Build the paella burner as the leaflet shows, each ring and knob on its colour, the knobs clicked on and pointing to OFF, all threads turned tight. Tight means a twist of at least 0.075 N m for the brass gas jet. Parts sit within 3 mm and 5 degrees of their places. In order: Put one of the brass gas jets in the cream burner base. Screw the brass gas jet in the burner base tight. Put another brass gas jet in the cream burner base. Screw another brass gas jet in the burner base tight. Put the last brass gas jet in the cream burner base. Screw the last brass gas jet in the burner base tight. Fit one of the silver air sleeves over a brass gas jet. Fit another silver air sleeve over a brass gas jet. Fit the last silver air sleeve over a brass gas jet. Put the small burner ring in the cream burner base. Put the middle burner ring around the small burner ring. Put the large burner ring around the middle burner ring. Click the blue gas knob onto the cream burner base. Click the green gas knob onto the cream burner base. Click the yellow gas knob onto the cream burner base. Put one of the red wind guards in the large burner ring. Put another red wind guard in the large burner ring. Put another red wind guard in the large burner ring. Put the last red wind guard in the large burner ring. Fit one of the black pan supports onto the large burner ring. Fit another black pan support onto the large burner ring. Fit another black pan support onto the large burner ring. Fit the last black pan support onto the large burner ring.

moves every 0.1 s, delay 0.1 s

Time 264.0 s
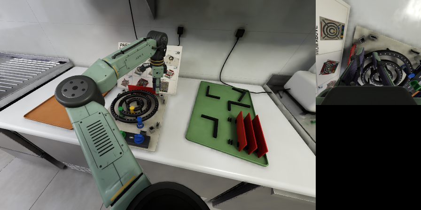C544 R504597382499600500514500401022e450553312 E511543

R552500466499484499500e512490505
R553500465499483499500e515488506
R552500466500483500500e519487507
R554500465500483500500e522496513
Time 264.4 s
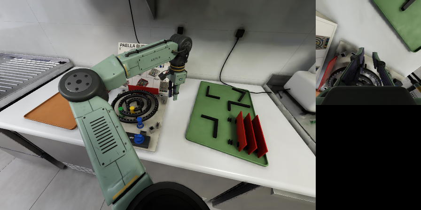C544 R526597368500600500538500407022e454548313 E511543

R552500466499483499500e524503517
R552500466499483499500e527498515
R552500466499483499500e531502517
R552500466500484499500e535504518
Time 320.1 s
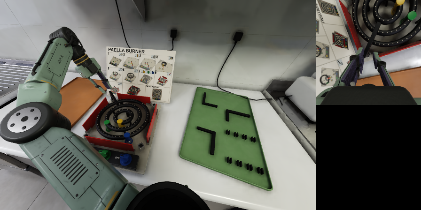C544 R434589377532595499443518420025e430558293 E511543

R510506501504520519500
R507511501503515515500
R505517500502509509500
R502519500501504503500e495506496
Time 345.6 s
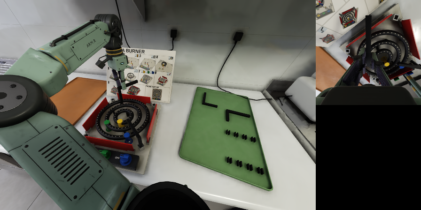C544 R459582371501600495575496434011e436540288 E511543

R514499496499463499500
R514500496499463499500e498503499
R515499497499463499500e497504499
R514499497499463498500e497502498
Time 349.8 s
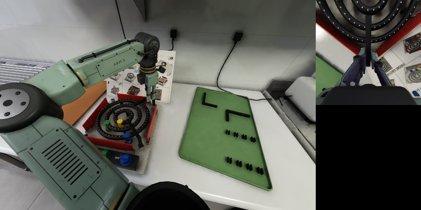C544 R491594364499600506445494583011e435545292 E511543

R501506504496500501500
R500509503497500500500
R500508502
R500506501
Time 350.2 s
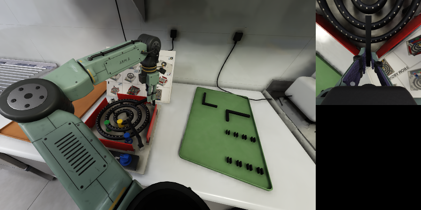C544 R492597366497600499445500583011e438546296 E511543

R500503500
hold
hold
R500501500500500500510
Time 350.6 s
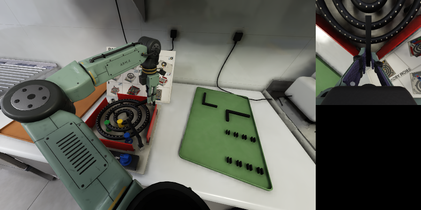C544 R492598366497600498445500583011e438547297 E511543

hold
hold
hold
hold
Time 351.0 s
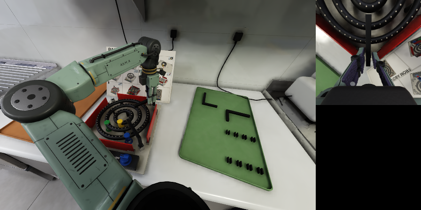C544 R492599366497600498445500583022e438547297 E511543

hold
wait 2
R500495500e502495499
R500490500e503492498
R500486500
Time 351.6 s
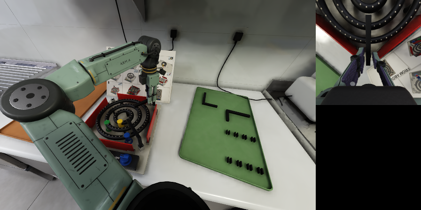C544 R492597366497600499445500583022e438546297 E511543

R501484501500500500503
R508486502502502498500
R517490503504506494500
R530495506506511489500
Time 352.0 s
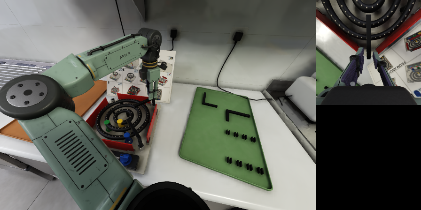C544 R494591367500600501447499585025e439544296 E511543

R542499509508515484500e497519509
R554500511508518481500e500525515
R561500512507520481500e507528523
R562505512504521485500e517525530
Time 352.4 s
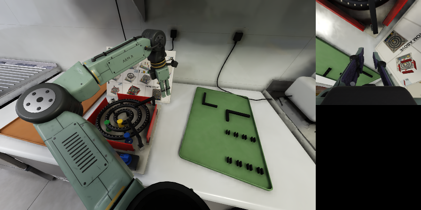C544 R513590371524597508467500595025e439551300 E511543

R562511512502522490500
R562521512501522495500
R561529512501522498500
R560530511500522499500e547517535
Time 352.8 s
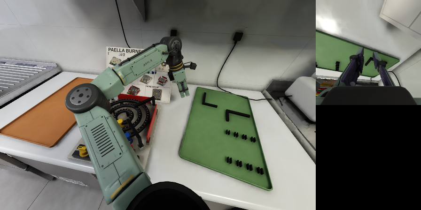C544 R540596375537593500500501600025e450561315 E511543

R560528511500521500500e553512532
R553519510501518500500
R544509508501515500500
R531503506501511500500
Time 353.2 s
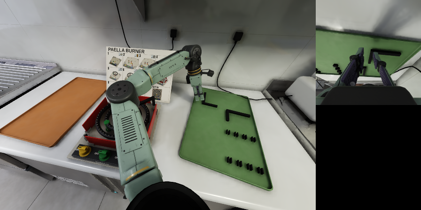C544 R564606379535593488529501596025e472567329 E511543

R519501504501507500500
R508500502
R502500501
hold
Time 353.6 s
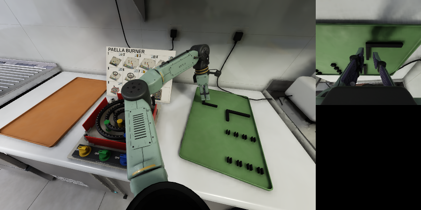C544 R571606381534593486538500593025e483568332 E511543

R500500500
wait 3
R502507498500501499500
R504513495
R506519495e499506501
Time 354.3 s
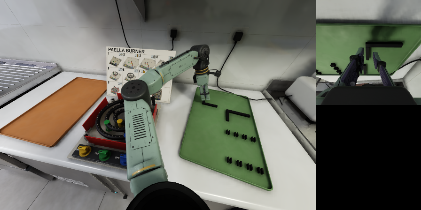C544 R572607381535593486538500593025e482569332 E511543

R507519496
R506515497
R503509498
R501503500
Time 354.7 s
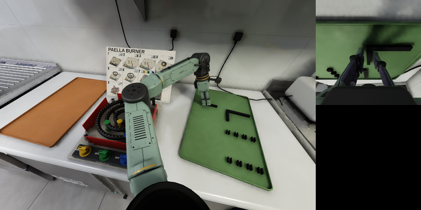C544 R574615379535593486538500592025e482572333 E511543

hold
R500500500500500500475
hold
hold
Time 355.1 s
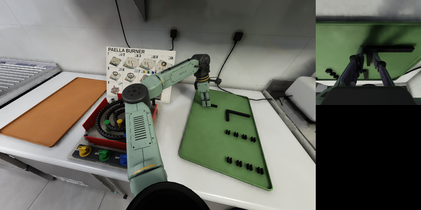C544 R574616379535593486538500592023e482572333 E511543

hold
hold
hold
hold
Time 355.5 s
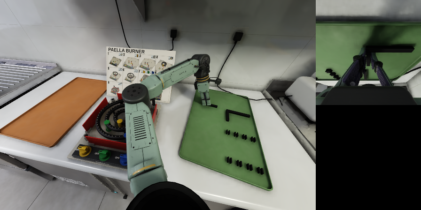C544 R574616379535593486538500592012e482572333 E511543

hold
hold
hold
R500495500
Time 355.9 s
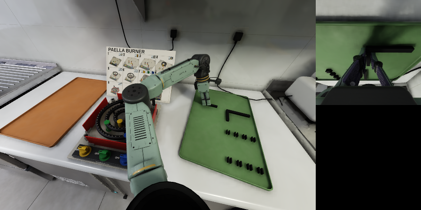C544 R574616379535593486538500592011e482572333 E511543

R498488500501501502500
R490476500504504507500
R481466501508507512500
R471457501513510519500e505455492
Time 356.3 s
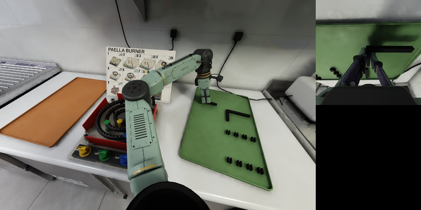C544 R571609379528595488542499591011e483569332 E511543

R462453501517513524500e503447487
R456454502521515527500e496447482
R453461502523516527500e488454478
R452472503526516527500e477471480
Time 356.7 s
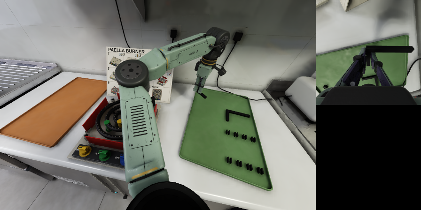C544 R555590380494599514560493580011e483549327 E511543

R453483503527516524500e467487482
R453491504529516522500e458499482
R453496503530516520500e452508480
R455498502527517514500e446515475
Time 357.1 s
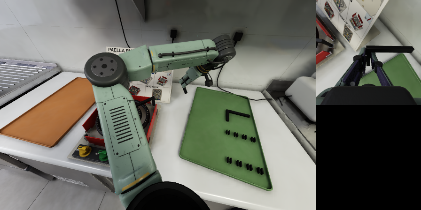C544 R535584381471577557580488558011e469541319 E511543

R456499502523517510500e440524470
R455499501516518506500e437534463
R456499501509519503500e437532451
R456499501504518501500e444528443
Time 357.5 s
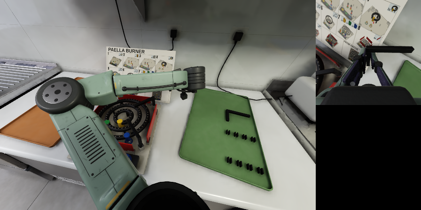C544 R516583382482553583594485530011e444551306 E511543

R456499500501519500500e451528437
R456500500500519499500e459530436
R456500500500519499500e468529438
R455499500500520500500e477524442
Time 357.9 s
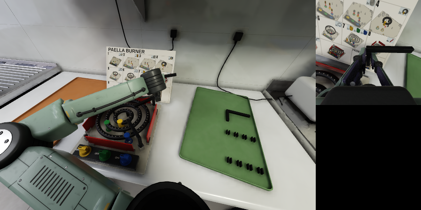C544 R497583382506552585599485503011e423563281 E511543

R456499501500520500500e485519451
R456499501500519499500
R455500500500519499500
R456499500501519500500
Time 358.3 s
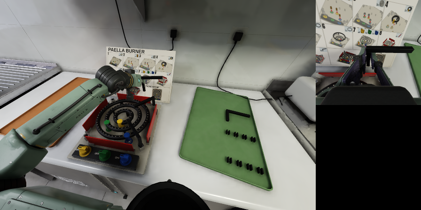C544 R478583383530552580595484474011e415572260 E511543

R456499500501519500500
R457500500500519500500
R457501500500519500500e504522518
R457501500500520501500e505511524
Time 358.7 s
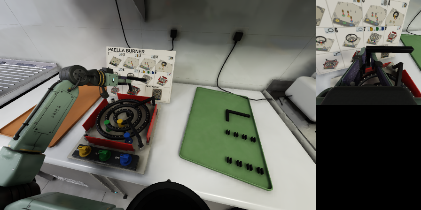C544 R459583383552551568584484448011e415587258 E511543

R459501500500519501500e505500527
R460504500499519500500e507496533
R463508500499518500500e508490535
R470513500500514501500
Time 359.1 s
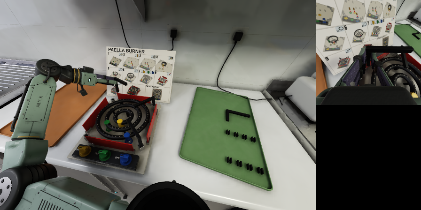C544 R440584383570550551566484426011e417589269 E511543

R479516500500510501500
R489515500499506501500
R496513500
R501507500499501501500
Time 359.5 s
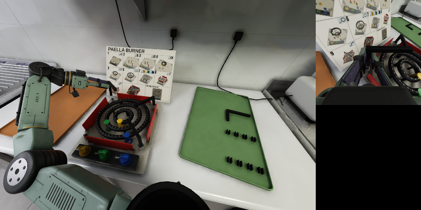C544 R432589383575551542556485418011e420587278 E511543

R501503500
hold
hold
hold
hold
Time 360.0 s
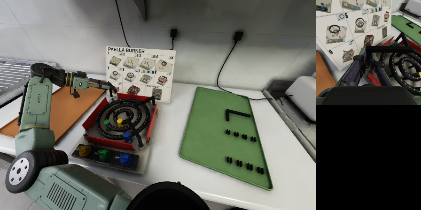C544 R432591383575551541555485418011e420588279 E511543

hold
R500507499499500498500
R500514499498500498500
R499513500498500498500
R500506500
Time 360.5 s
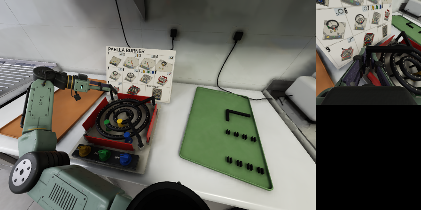C544 R432595382576551540555483418011e421590279 E511543

R500502501
R500500502
R501500503
R501500502
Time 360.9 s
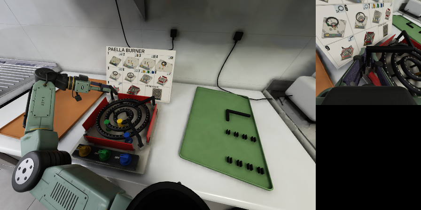C544 R432596383576551540555482418011e421591280 E511543

R500501500502500500500
R500502497505500499500e498508490
R499503495509499498500
R499504493511500497500
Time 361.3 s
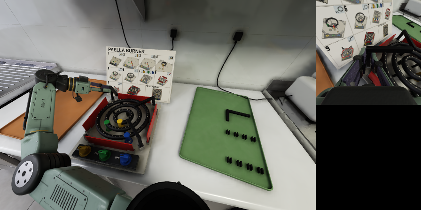C544 R432597383576549543555485418011e421592278 E511543

R498506493511500497500
R498507494509500498500
R499508495506500498500
R500509497504501499500
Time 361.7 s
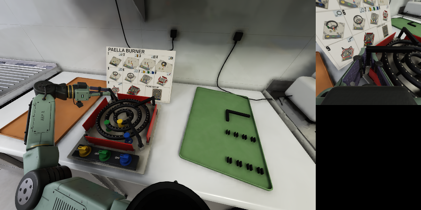C544 R431600380578539549555496417011e420602272 E511543

R500508499e500503498
R500506500
R499503499
hold
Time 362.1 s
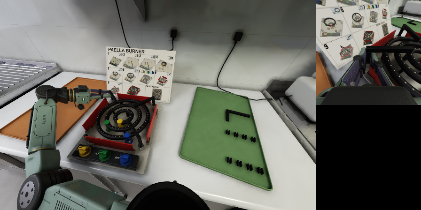C544 R431603380578538550554498416011e420604270 E511543

R500500500
R500500500
R500500500499500500510
hold
hold
